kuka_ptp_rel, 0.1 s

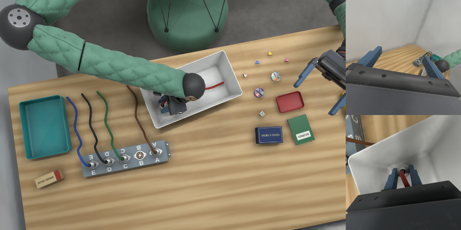R joints 119 54 -127 120 -97 96 158, 662 -380 43, 0 -49 -87, -99 10 -6, 30. L joints 57 27 -30 111 -110 52 1, 825 14 344, 51 -86 -7, -86 -51 3, 110. Torso joints 500. Camera 821 -398 1105, -11 4 -99, 34 94 0

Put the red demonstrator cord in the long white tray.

R: GRIP(48.4)
